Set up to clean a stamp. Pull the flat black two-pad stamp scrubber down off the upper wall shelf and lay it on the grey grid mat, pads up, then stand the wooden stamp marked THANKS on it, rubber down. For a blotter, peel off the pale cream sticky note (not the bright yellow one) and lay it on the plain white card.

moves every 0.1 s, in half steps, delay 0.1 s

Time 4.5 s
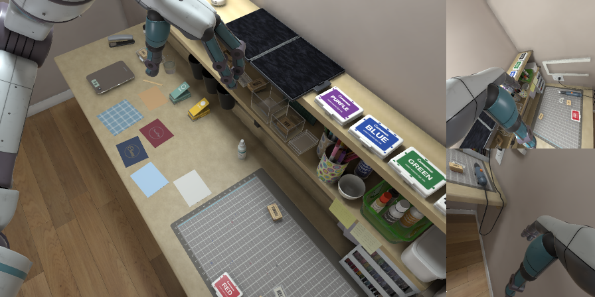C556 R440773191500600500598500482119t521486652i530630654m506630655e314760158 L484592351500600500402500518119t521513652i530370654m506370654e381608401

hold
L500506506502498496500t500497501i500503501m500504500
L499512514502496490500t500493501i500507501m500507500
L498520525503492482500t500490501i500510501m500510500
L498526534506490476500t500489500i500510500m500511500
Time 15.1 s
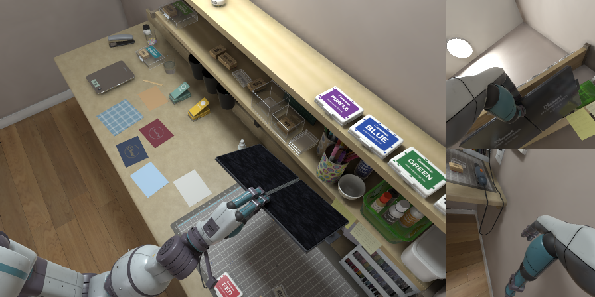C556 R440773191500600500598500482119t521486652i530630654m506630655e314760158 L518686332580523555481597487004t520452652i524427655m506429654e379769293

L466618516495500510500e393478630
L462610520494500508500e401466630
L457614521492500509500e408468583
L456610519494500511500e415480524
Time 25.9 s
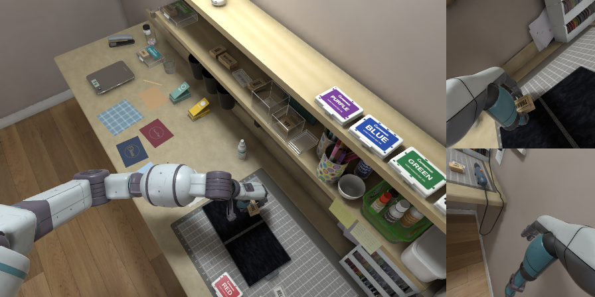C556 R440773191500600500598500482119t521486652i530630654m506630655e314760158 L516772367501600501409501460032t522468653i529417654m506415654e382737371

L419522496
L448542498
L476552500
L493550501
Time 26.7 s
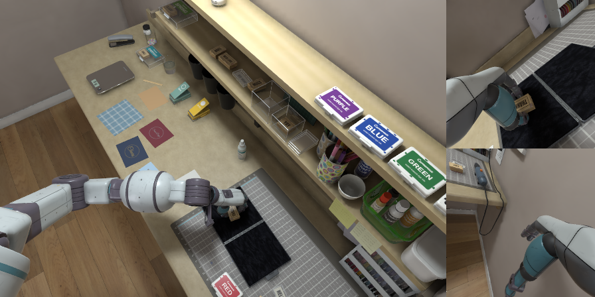C556 R440773191500600500598500482119t521486652i530630654m506630655e314761158 L501784367500600500409500460032t522468653i529417654m506415654e363740368

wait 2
Lt501483496i500511497m500506498
Lt500499500i500500501m500501500
Lt500501500i500499500m500499500
hold
Lt500500499i500500499m500499500
Lt500501500i500499500m500499500
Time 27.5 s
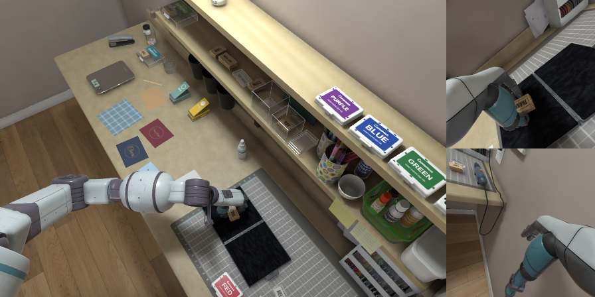C556 R440773191500600500598500482119t521486652i530630654m506630655e314760158 L501784367500600500409500460036t522470653i529414655m506413654e363740368

Lt500505500i500495500m500495500
Lt500510500i500490500m500491500
Lt500511500i500489500m500493500
Lt499509500i500491500m500497500
Li501494500
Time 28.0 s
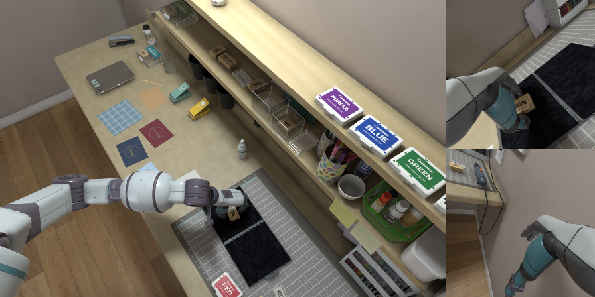C556 R440773191500600500598500482119t521486652i530630654m506630655e314761158 L501784367500600500409500460052t522478653i529406654m506405654e363740368

Li501497500m500501500
Lt500498500i500502500
Lt500492500i500504500m500502500
Lt501483498i500510499m500504499
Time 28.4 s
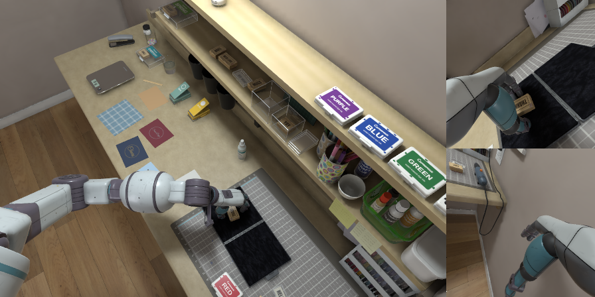C556 R440773191500600500598500482119t521486652i530630654m506630655e314761158 L501784367500600500409500460057t521482653i530402654m506406654e363740368

Lt502476496i500514498m500507498
L501490502t501482497
L500466500t499511502i500495501m500497501e503486516
L503436495502502496500t499516502i500493501m500495501
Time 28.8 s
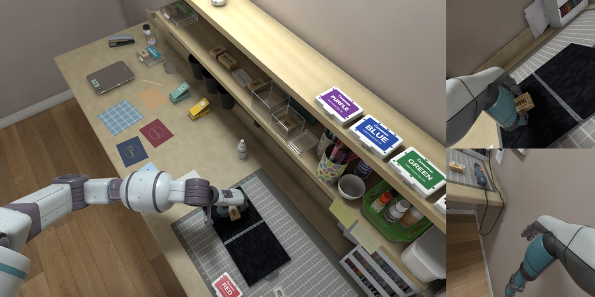C556 R440773191500600500598500482119t521486652i530630654m506630655e314761158 L501782367500600500409500459036t522467652i530411654m506410653e363739369

L508414485508504491500t499517502i500493502m500494502
L515416471514506480500t500506501i500498501m500498501
L523436456524508469500t500499500i500501500
L527456445528510462500m500501499
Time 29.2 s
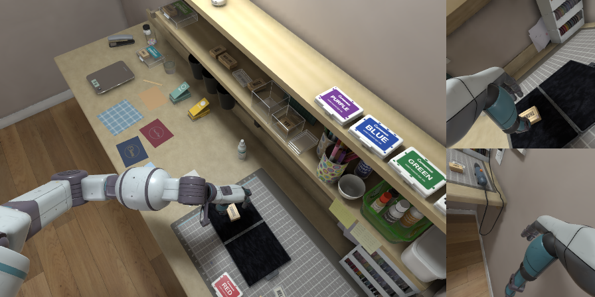C556 R440773191500600500598500482119t521486652i530630654m506630655e314760158 L504767364511599507408513463056t521481654i530405655m506405655e363738370

L528462441530512458500
L528464441531514457500
L530466443531514457500
L531466441530512455500
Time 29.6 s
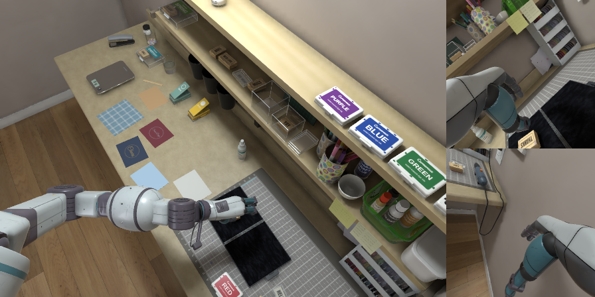C556 R440773191500600500598500482119t521486652i530630654m506630655e314761158 L511758353540588525414545477053t521479653i530406655m506405654e358745360

L533466443529512457500
L533468443530512455500
L535468446530514455500
L536472447528512460500
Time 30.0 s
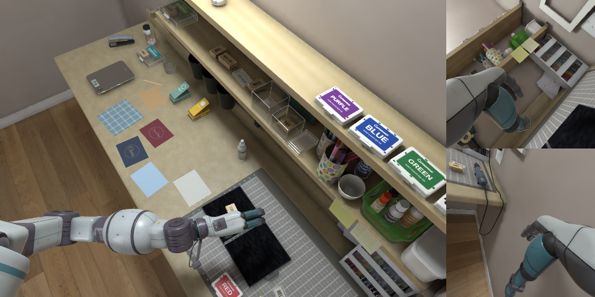C556 R440773191500600500598500482119t521486652i530630654m506630655e314761158 L518749342566565537431572495053t521479653i530406655m506405654e354756342

L536474456527510464500e518548365
L535478461524510466500e531544349
L538482467522510470500e548538321
L539486469519510473500e570528299
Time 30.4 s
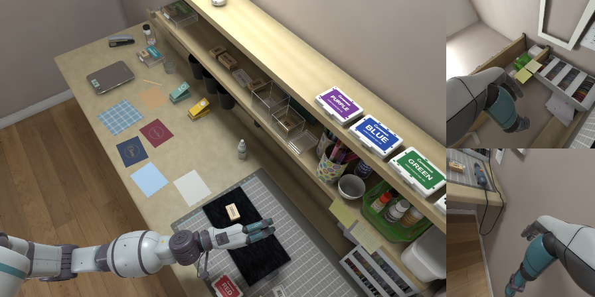C556 R440773191500600500598500482119t521486652i530630654m506630655e314761158 L526742333582540541452586514053t521479653i530406655m506405654e356766315

L538484470519508473500e585512310
L542490466520508472500e592498346
L555478466522510465500e601490400
L568472465527512461500e602490462
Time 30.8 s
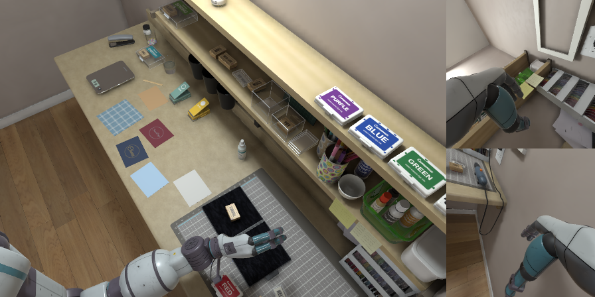C556 R440773191500600500598500482119t521486652i530630654m506630655e314761158 L534738326591516539471591529053t521479653i530406655m506405654e371769278

L576472466530512458500e596492520
L578474467530510458500e592494563
L578470467530512458500e594488588
L577474470530512461500e606478583
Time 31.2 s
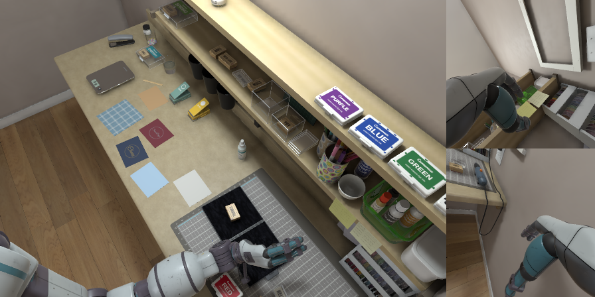C556 R440773191500600500598500482119t521486652i530630654m506630655e314760158 L550730318593480531502587549053t521479653i530406655m506405654e392767278

L579472469530512461500
L580476473528512462500
L578482486525512468500
L577488500520510475500
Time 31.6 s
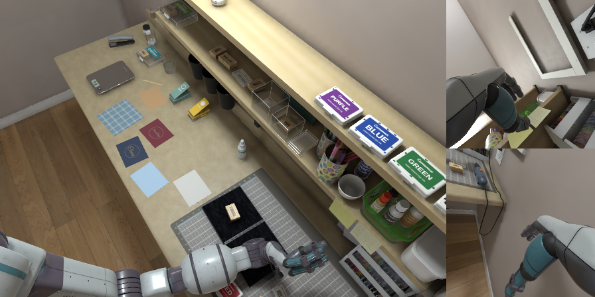C556 R440773191500600500598500482119t521486652i530630654m506630655e314760158 L565724311584449518530571564053t521479653i530406655m506405654e416761291

L576494514517508480500
L571498521515506484500
L557500520512504490500
L539502514508502493500
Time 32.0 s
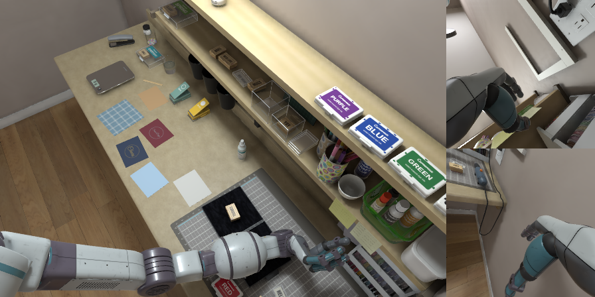C556 R440773191500600500598500482119t521486652i530630654m506630655e314760158 L579722313575434507544558569053t521479653i530406655m506405654e443745303

hold
hold
L499500498
hold
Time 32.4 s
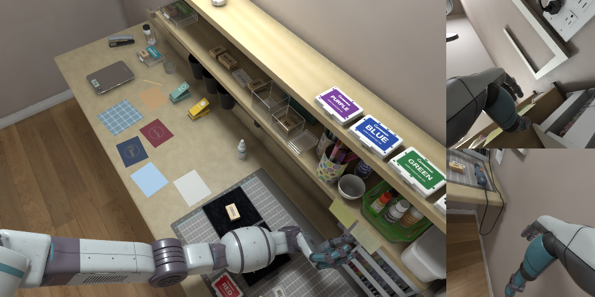C556 R440773191500600500598500482119t521486652i530630654m506630655e314760158 L583722314574433505545555570053t521479653i530406655m506405654e452736307

L506496500t500497500i500503500m500503500
L516490500t500495500i500505500m500504500
L521482500i500505500m500504500
L524478500t500496500i500505500m500504500
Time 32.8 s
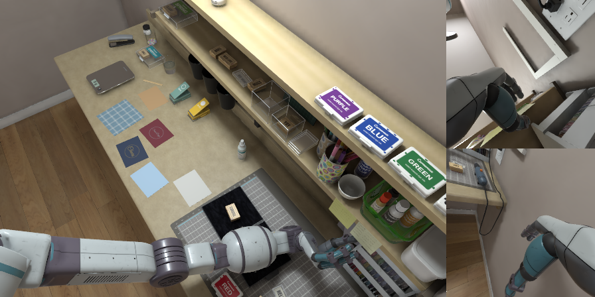C556 R440773191500600500598500482119t521486652i530630654m506630655e314760158 L585720314574433505545555570046t522475653i530410655m506409654e453735307

L520480501t500496500i500505500m500504500
L515480503t500496500i500505500m500504500
L508488503t500496500i500505500m500504500
L504492502t500496500i500505500m500504500
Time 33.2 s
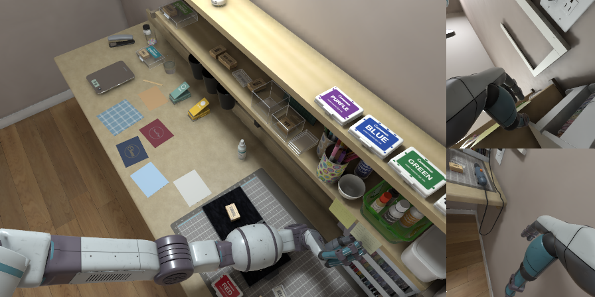C556 R440773191500600500598500482119t521486652i530630654m506630655e314760158 L588717314574433505545555570036t522471653i530416655m506413654e457731308

Lt500495500i500505500m500504500
Lt500495500i500505500m500504500
Lt500495500i500505500m500504500
Lt500495500i500505500m500504500
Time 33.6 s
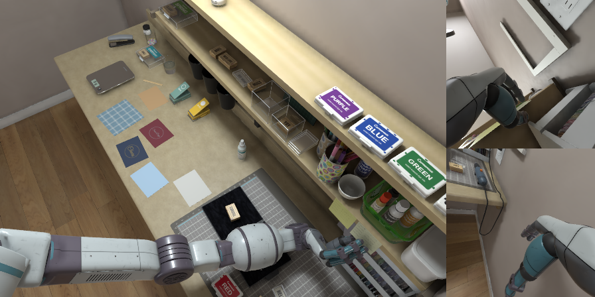C556 R440773191500600500598500482119t521486652i530630654m506630655e314760158 L589716314574433505545555570025t522465653i530422655m506418654e457731308

Lt499495500i500506500m500504500
Lt499495500i500506500m500504501
Lt500495500i500506500m500504501
Lt500495500i500506500m500505500
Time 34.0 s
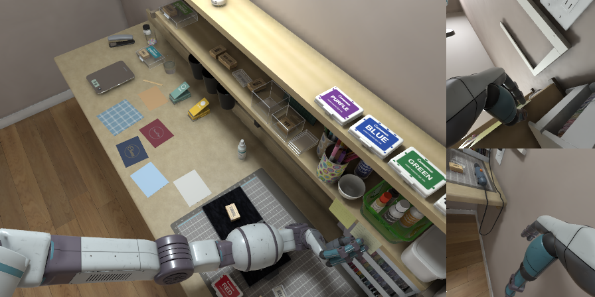C556 R440773191500600500598500482119t521486652i530630654m506630655e314760158 L589716314574433505545555570013t521459653i530429655m506423655e457731308

Lt500497500i500501500m500506500
Lt500500499m500506499
Li500500499m500506499
Lm500506499
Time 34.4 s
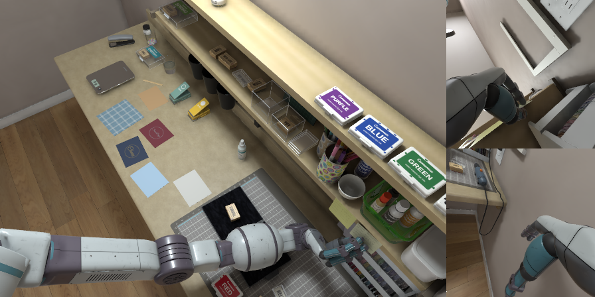C556 R440773191500600500598500482119t521486652i530630654m506630655e314760158 L588716314574433505545555570008t521458653i530430655m506431654e457731308

Lt500499500i500502499m500499500
Lt500494499i500505499m500500499
Lt501489498i500507498m500502499
Lt501488497i499509497m500504498
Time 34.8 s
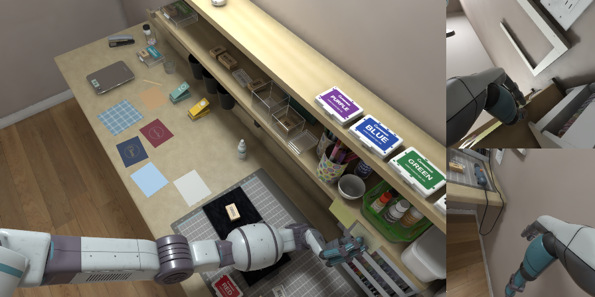C556 R440773191500600500598500482119t521486652i530630654m506630655e314760158 L588716314574433505545555570006t521458653i530431655m506431654e457731308

hold
L495502497m500505498
L481502487t501491497
L468506478500500503500
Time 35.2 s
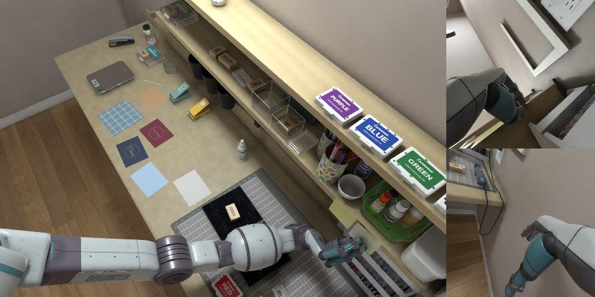C556 R440773191500600500598500482119t521486652i530630654m506630655e314760158 L587716313574433504546555570003t521455653i529432655m506432654e456731308

L459506474i500508497
L452506484495500504500
L441508499490500506500e423566466
L425514517485502513500e402574466
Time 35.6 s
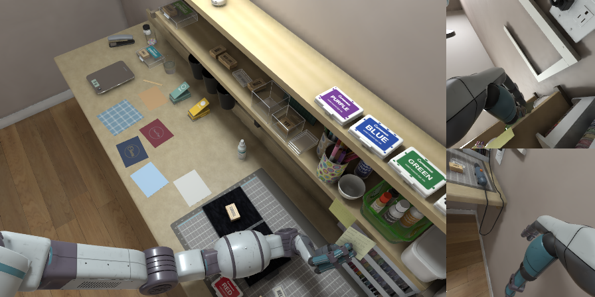C556 R440773191500600500598500482119t521486652i530630654m506630655e314760158 L577717310577436506543559568000t522452651i529435654m506434653e440747302

L407516536479502518500e379578473
L393514550474502522500e356574498
L388516554473502524500e351562508
L387518553473502524500
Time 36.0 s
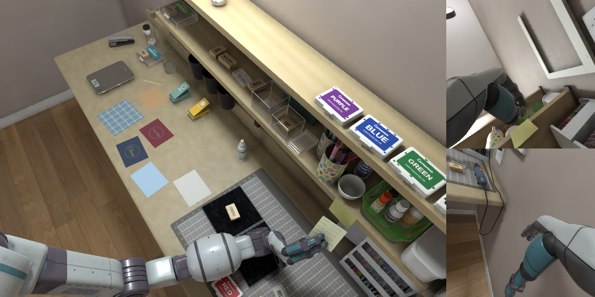C556 R440773191500600500598500482119t521486652i530630654m506630655e314761158 L560721319585449513534573559000t522452651i529435654m506434653e420759300

L385520554471502525500
L385520557471502525500e350530516
L385520560471502525500e351518526
L386522561471502525500e357508521
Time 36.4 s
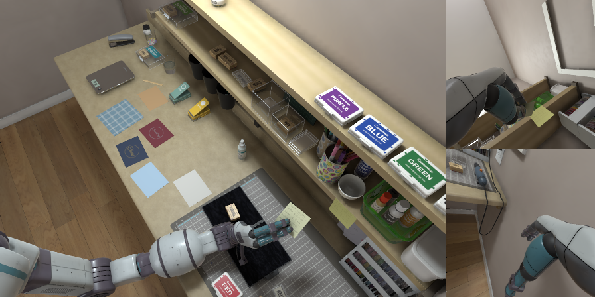C556 R440773191500600500598500482119t521486652i530630654m506630655e314760158 L538725331593470520519589542000t522452651i529435654m506434653e389767302

L388524563471502525500
L393528563471500525500
L396532566470500526500
L400536568471502528500
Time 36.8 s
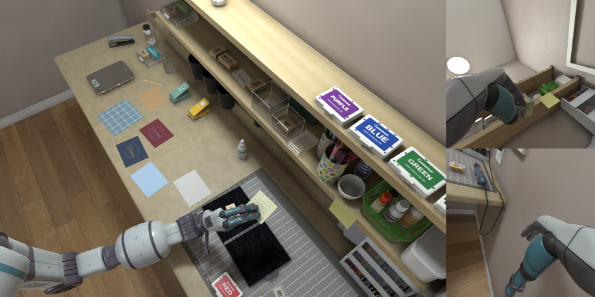C556 R440773191500600500598500482119t521486652i530630654m506630655e314760158 L513732347597497522498598520000t522452651i529435654m506434653e353767309

L403540571473502526500
L405544574473500526500
L410548573473500526500t500495499m501503499
L414550575473502526500
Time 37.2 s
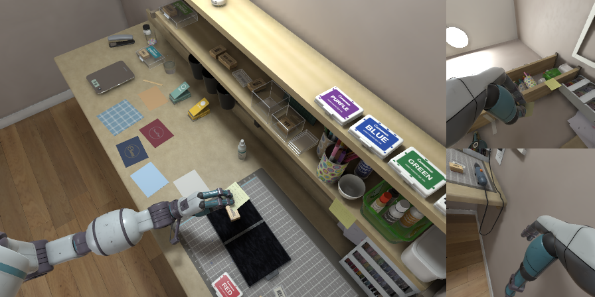C556 R440773191500600500598500482119t521486652i530630654m506630655e314760158 L495741360596518520481598503000t522452651i529435654m506434653e335761315

L415552576473502526500
L415554579473500526500
L414554577473500526500
L415552576473502526500
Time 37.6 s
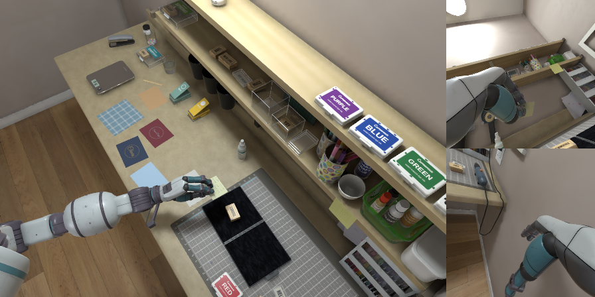C556 R440773191500600500598500482119t521486652i530630654m506630655e314760158 L477753376591540512462591485000t521452652i529435654m506434654e315748328

L419552575474502528500
L427550568477500525500
L442548555480500520500
L460548537488500513500
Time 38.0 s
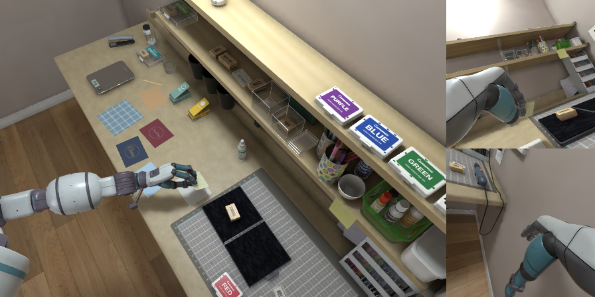C556 R440773191500600500598500482119t521486652i530630654m506630655e314760158 L460765392582558501445578469000t521452652i529435654m506434654e300727347

L480550520494500508500
L491550508
L498546501
L500536500
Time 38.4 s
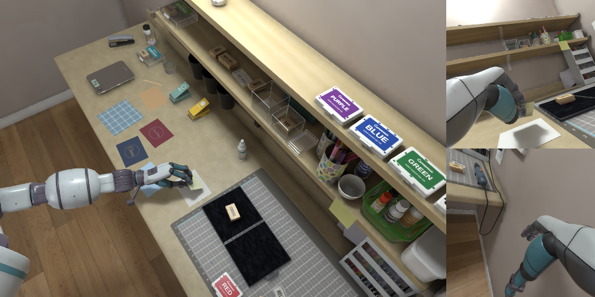C556 R440773191500600500598500482119t521486652i530630654m506630655e314760158 L457774394580561499443575466000t521452652i529435654m506434654e300725349

hold
L500504500
hold
hold
L500502500498500501500t500497499i500504499m500502499
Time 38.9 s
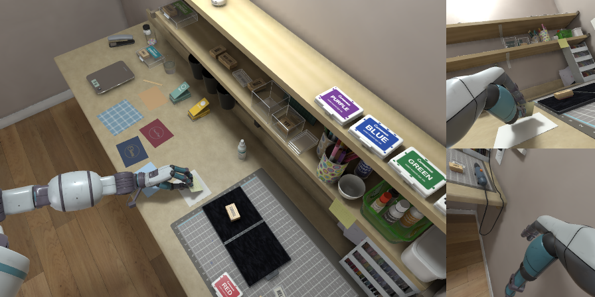C556 R440773191500600500598500482119t521486652i530630654m506630655e314760158 L457778394579561500443575466000t521452652i529435654m506434654e301727348

L500506503t500499500i500501500m500501500
L500508503500498506500t500501500i500499500m500499500
L503508503499494514500
L506506500500488524500t500501500i500499500m500498500
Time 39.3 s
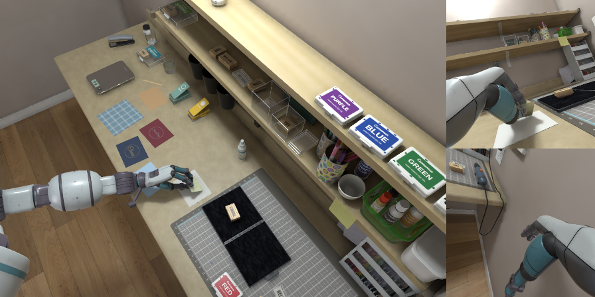C556 R440773191500600500598500482119t521486652i530630654m506630655e314760158 L457779395578563500441573465000t521453652i530434654m506433654e302727349

L507506499501486531500t500501500i500499500
L506506498500486534500t500504500i500496500m500496500
L506506498500486537500t500505500
L506506498499488538500t500505500
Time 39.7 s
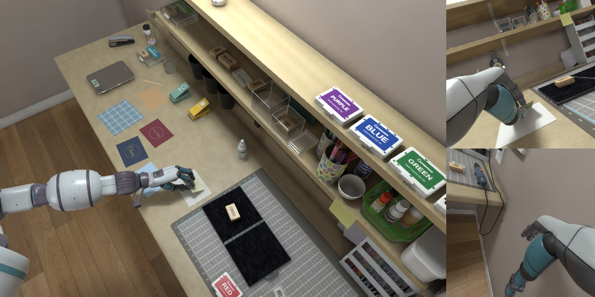C556 R440773191500600500598500482119t521486652i530630654m506630655e314760158 L457781395562578507430559459005t521456652i530431654m506430654e301726350

L507504496500488540500t500502500
L506506498501490541500e527478553
L507504496503492540500t500499500
L506504498503492537500e539472564
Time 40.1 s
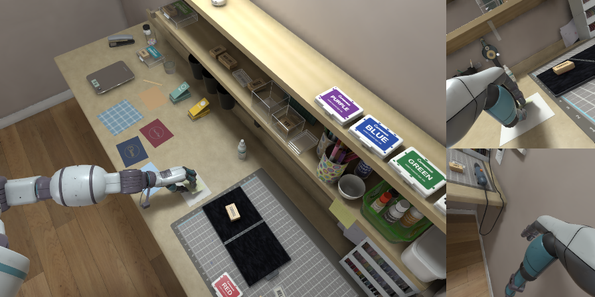C556 R440773191500600500598500482119t521486652i530630654m506630655e314760158 L458783395537592511420538453010t521460652i530429654m506428654e305723357

L504504499499494533500
L503506500492498528500t501496499
L500500500500500500500i500502499
Lt501492498
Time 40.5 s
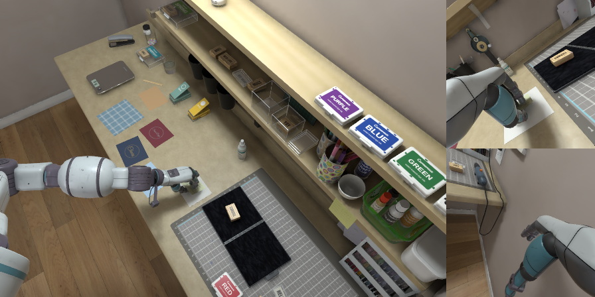C556 R440773191500600500598500482119t521486652i530630654m506630655e314760158 L458783394518598511416521451016t521464653i530427654m506427654e312717369

Lt501492498i500503499
Lt501492498m500502499
L501504502t500493498i500504499
hold
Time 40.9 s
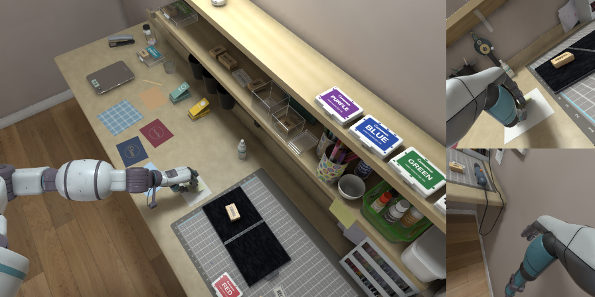C556 R440773191500600500598500482119t521486652i530630654m506630655e314761158 L458783394523596513417527451012t522460652i530427654m506427654e310719366

Lt500493498
hold
L496508498495500510500t500499499i500497499m500495499
L489512494487500522500t500505500i499491499m500489499
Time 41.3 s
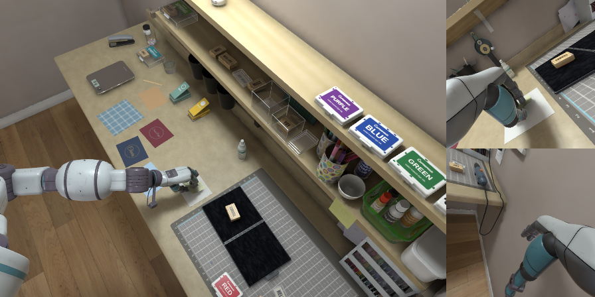C556 R440773191500600500598500482119t521486652i530630654m506630655e314761158 L457783394522597512417525451013t521460652i530426654m506426654e311718367

L488514492482500528500t500511500i499486499m500486499
L491510492481500533500t500516500i500483499m500482500
L493504495484500530500t500515500i500485500m500490501
L496498495487502522500t500512500m500497501
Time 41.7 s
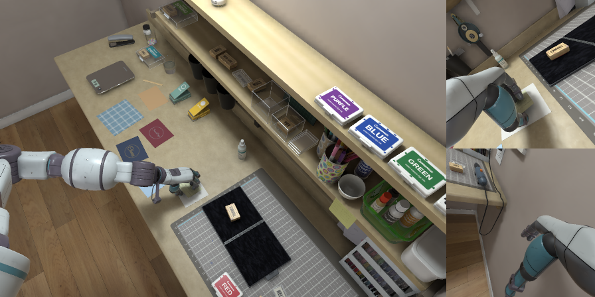C556 R440773191500600500598500482119t521486652i530630654m506630655e314761158 L454786392501600501414501449047t521475652i529408653m506407653e318707380

L495498497491500513500t500507500i501501501m500502501
L496498498495500507500
Lt501486500i500505501m500501500
Lt502471496i500511499m500505499
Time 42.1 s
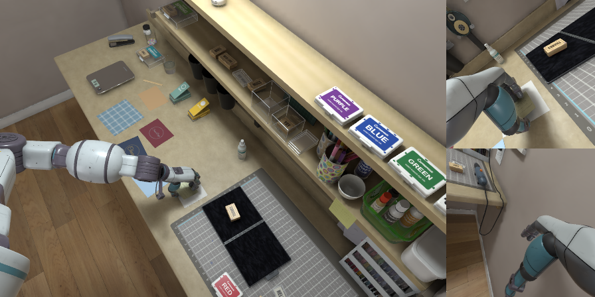C556 R440773191500600500598500482119t521486652i530630654m506630655e314761158 L453785392495600497414494450052t521481652i530408654m506409654e321703384

L500502500t503460491i499518496m500509497
Lt502471492i500516496m500508498
Lt501488497i500511498m500506499
Lt499504503i500502501m500503501
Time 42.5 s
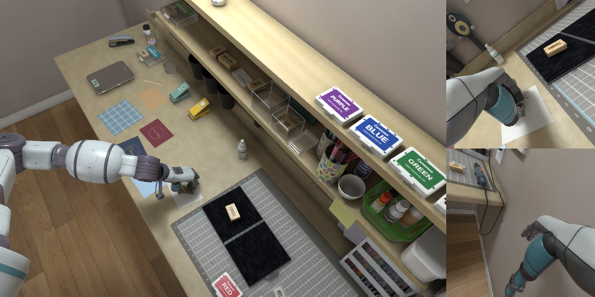C556 R440773191500600500598500482119t521486652i530630654m506630655e314761158 L453785392496600497414495449006t524446646i530422651m506418652e321703384

Lt498510505i500498502m500501502
Lt499509504i500496502m500501502
Lt499508503
hold
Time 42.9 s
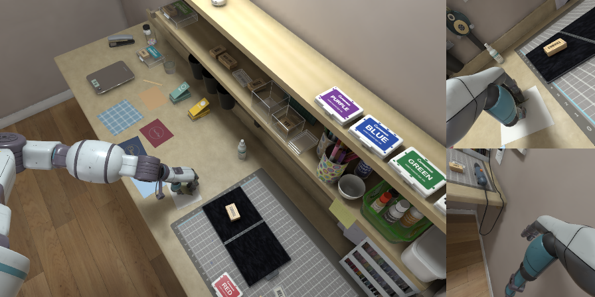C556 R440773191500600500598500482119t521486652i530630654m506630655e314761158 L453785392495600497414494450017t522456651i530419654m506419654e321703384

Lt500504501
L500500500t500503501i500498501
Lt500503501
L497502497t500505501i500496501m500497501
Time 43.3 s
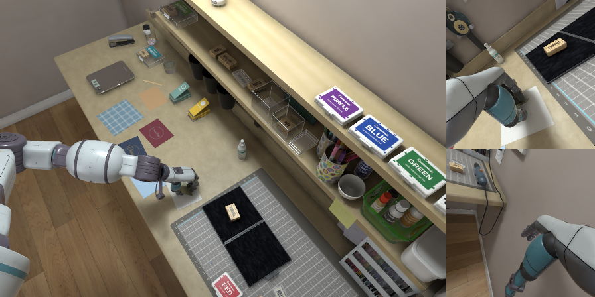C556 R440773191500600500598500482119t521486652i530630654m506630655e314761158 L453785392495600497414494450021t522460652i530417654m506419654e321703384

L489504494t499516502i500488501m500486502
L484504490t500528501i500478500m500477501
L484502490t500528500i500477500
L485502492t500519499i500483499m500482499
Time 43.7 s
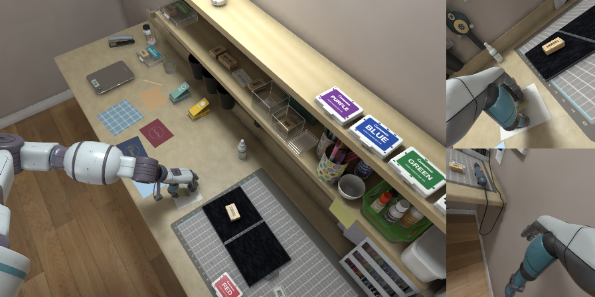C556 R440773191500600500598500482119t521486652i530630654m506630655e314761158 L451786390495600497414494450059t521481654i530400655m506403655e319703383

L486502493i500493499m500485498
L488502492m499488498
L488502492m499493499
L489502494i500501500m500499500
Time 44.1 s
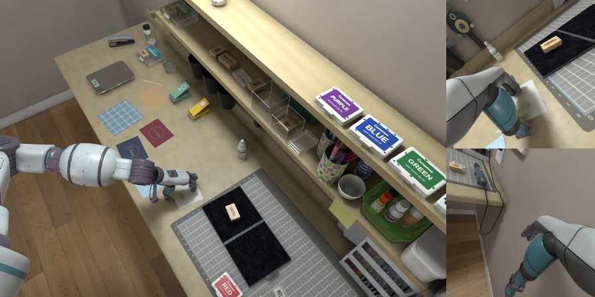C556 R440773191500600500598500482119t521486652i530630654m506630655e314761158 L448786389495600497414494450087t521494653i530389654m506385653e316703381

L489502494m500504501
L492500494m500505501
L493500495m500505501
Lm500504501
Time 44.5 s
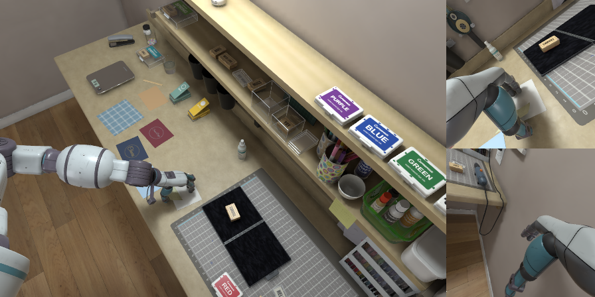C556 R440773191500600500598500482119t521486652i530630654m506630655e314761158 L446786387495600497414494450085t521494653i530390654m506388654e314703380

L500502500
L503502503
L507502505
L511502506
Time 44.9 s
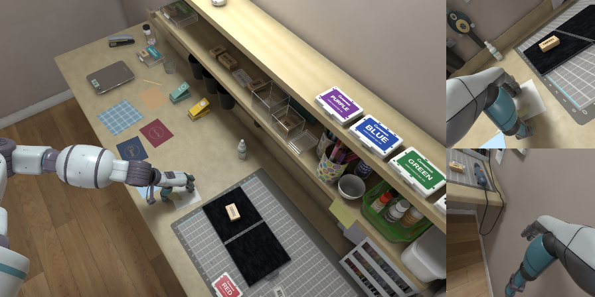C556 R440773191500600500598500482119t521486652i530630654m506630655e314761158 L446786387495600497414495450083t521494653i530390654m506391655e314703380

L515502508m501499500
L517502507
L517502507m500498500
L515502508m500497500
